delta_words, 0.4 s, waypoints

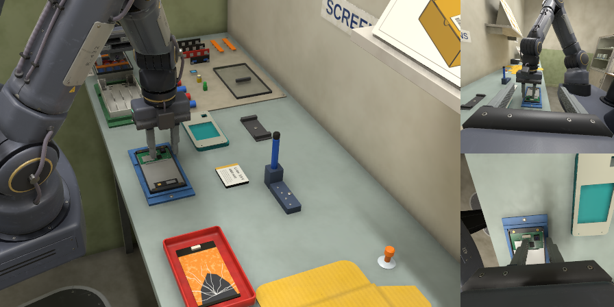R -134 613 882, 0 100 0, 93 0 36, 37. L -237 476 1053, 37 0 -93, -93 0 -37, 94. Base. Camera 640, 1 58 82, 100 -1 0

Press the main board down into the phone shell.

R down 7 tipaway 0 L right 0 tipaway 0 B500500500
